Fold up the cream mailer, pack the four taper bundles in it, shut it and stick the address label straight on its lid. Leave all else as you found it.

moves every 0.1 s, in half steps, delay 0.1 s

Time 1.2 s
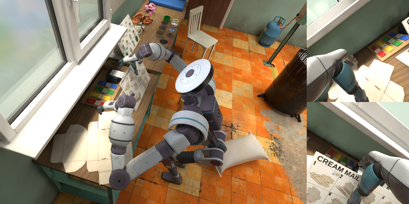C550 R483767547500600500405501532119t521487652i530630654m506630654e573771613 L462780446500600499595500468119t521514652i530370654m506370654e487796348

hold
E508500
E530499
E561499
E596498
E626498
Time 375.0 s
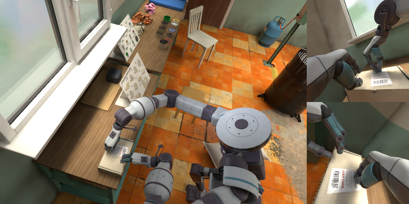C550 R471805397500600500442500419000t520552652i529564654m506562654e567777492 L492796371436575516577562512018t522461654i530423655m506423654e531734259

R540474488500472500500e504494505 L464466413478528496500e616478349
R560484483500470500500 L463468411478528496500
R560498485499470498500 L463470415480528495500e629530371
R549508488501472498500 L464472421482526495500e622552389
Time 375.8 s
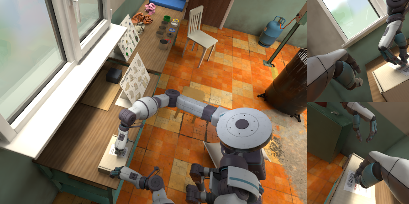C550 R485805394499600500467500406000t520551653i530564655m506563654e570779494 L483788347445582515579557478018t522461654i530423655m506423654e566739223

R499516502i500499499
R499512498
R499512498t501502499i500497499m500499500
R500514500t502507497i500494498m500498499
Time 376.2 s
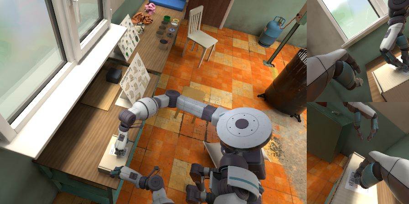C550 R486807394500600500467500406000t519550653i530564654m506563654e570780494 L484788347444582516579558478018t522461654i530423655m506423654e566739223

Rt503510497i500493498m500497499
Rt503511497i499493497
hold
R498514499
L497504503t500498500i500501500m500501500
L487516527498502492500t500494500i500505500m500505500e468498520
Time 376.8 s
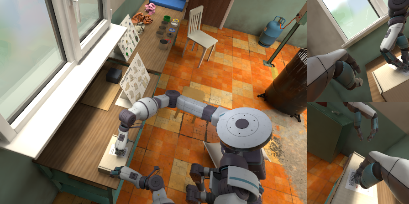C550 R486807394500600500467500406000t520551652i529563654m506562654e570780494 L484788347444582515579558478018t522461654i530423655m506423654e565739223

L477530557493506483500e437490548
R498514499 L470540575491510478500t500494500i500505500m500505500e423482564
L469540578493510477500t500494500i500505500m500505500e425472572
L472540569494508479500t500495500i500505500m500505500
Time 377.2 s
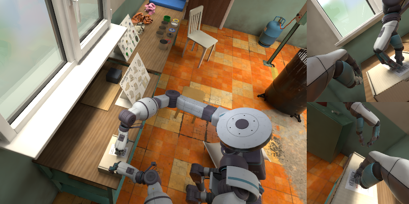C550 R486807394500600500467500406000t520551652i529563654m506562654e570780494 L479794358455588514584547472006t522455654i530428655m506428654e552735234

L476538559495506483500t500495500i500506500m500505500
L484538538497504488500t500497499i500502499m500501500
L492536515t501488496i499508497m500504498
L498532499t502478491i499515494m501507496
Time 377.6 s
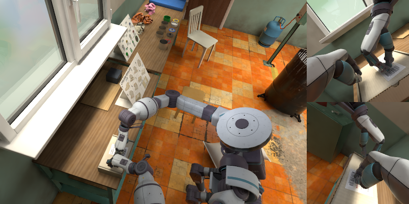C550 R486807394500600500467500406000t520551652i529563654m506562654e570780494 L476802368465593513587537468000t522450653i530433654m506433654e543734243

L499526498t503474489i499518493m501509496
L498518501t502483494i500513495m500504499e497500503
L498516501t501491497i500507498m500500501
L498514501t500499499i500502499m500498501
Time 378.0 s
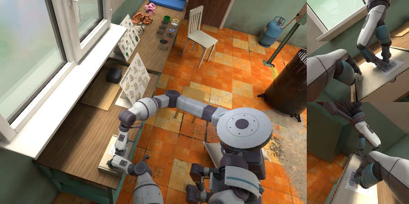C550 R486807394500600500467500406000t519551652i529563654m506562654e570780494 L476806368465593513587538468000t521446652i530434655m506437653e542735243

L498512499t500500499i500501500m500498501
L498514499t500497498i500504498m499500500
Lt501490496i500509497m500503499
Lt502480491i499516493m501507497
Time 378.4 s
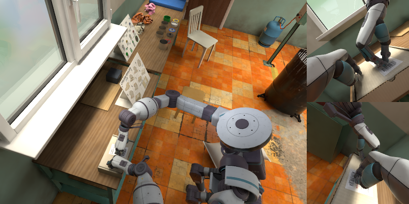C550 R486807394500600500467500406000t519551652i529563654m506562654e570780494 L476807368465593513587538468000t521446651i531433655m505436654e542736243

Lt503476489i499518492m501508496
Lt503477488
R497514497500502500500 Lt502483492i497512495m500505498
R497514497500506500500 L496510501t501492496i496505498m500502499
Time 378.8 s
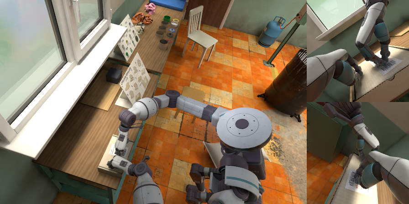C550 R486807394500600500467500406000t519551652i529563654m506562654e570780494 L476808368465593513587538468000t521441649i535437653m506437653e542736243

R496514495500508500500 Lt502485493i496510495m500505497
R496514495498508501500 L498508499t504480490i497516492m501507496
R496514493498508499500
R496514493499508498500 Lt504480491
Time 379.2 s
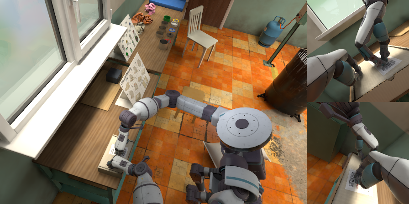C550 R485807394500600500462500407000t519551652i529563654m506562654e570780495 L476808368465593513587538468000t520441649i535438653m505437653e542736243

R498514492500508500500 Li494512495
R498514492498508501500 Lt504480492
R498514494498506501500
Li496515493
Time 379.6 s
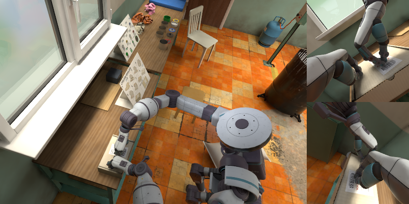C550 R485807393500600500457500410000t519551652i529563654m506562654e570780495 L476808368465593513587538468000t520439649i533438654m506436653e542736243

Lt505480491i496516492
hold
L498504499t504481491i494514493
L497488497t504490495i495507496m501503498
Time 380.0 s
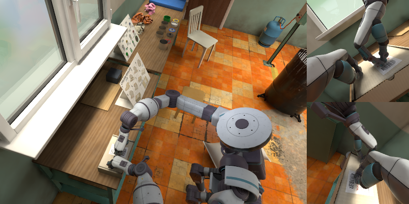C550 R485807393500600501457500410000t519551652i529563654m506562654e570780495 L476808368465593513587538468000t520438650i534439653m506436653e542736243

R498512499 L500466492500500500500t502509501i497495500m500493500
R498504499 L508448469502498508500t503523504i499484502m500491501
R499492498 L517446443504494513500t503525504i500485501m500491500e553502441
R502486493500494500500 L520448425508492519500t503524505i500486501m500490501e571512429
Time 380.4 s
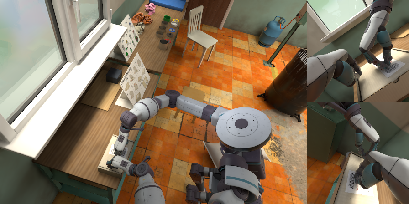C550 R485807392500600500457500410000t519551652i529563654m506562654e570780494 L477799362460591513586542470009t521455652i531425655m506427654e549736237

R503482489500488500500 L523448422508492521500i498494500m500493501e577518428
R506494484500490500500 L523450422506492521500e584526430
R507502481 L522452427506492519500t500501500i499499500e582526437
R506512484 L515468452504494513500
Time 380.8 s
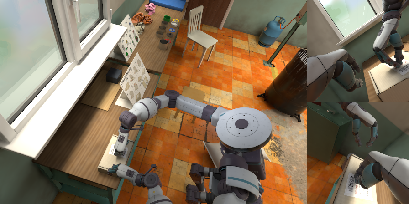C550 R486805390500600500462500408000t519551652i529563654m506562654e568779493 L482789347447583515580555477025t521465653i530419655m506420655e565740223

R502514493 L506486479
R498516501
R499516502t502503499i501497499m501500500
R500512500t502500500i501499500m500501500
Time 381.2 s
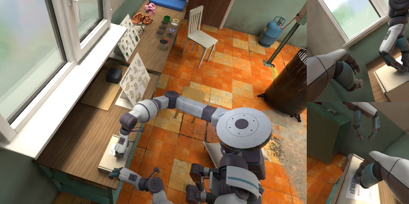C550 R486807389500600500462500408000t520552652i530564654m506562654e569780492 L483787345445582515579557478025t521464653i530419654m506420655e568741221

R500514500t502504499i500497499m500500499
R500514500t503508497i499494498m500498499
R500512500t503509497i499493498
R500504500t503510497e501494504
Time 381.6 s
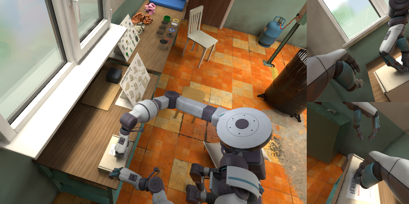C550 R487807389500600500462500408000t519551652i530563654m506563654e569781492 L483787344445582515579557478025t521464653i530419654m506420655e568741221

R498492501m500498499
R484486503i500494497
R466482506
R445490510
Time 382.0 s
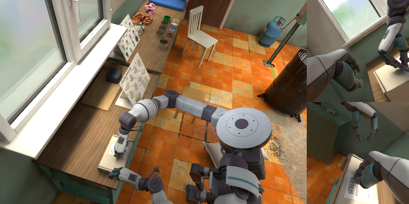C550 R483805389500600500462500408000t519552652i530563654m506563654e567778491 L483787344445582515579557478025t521464653i530419654m506420655e568741221

R433500513t503509497
R451510510
R478514504
R496514501
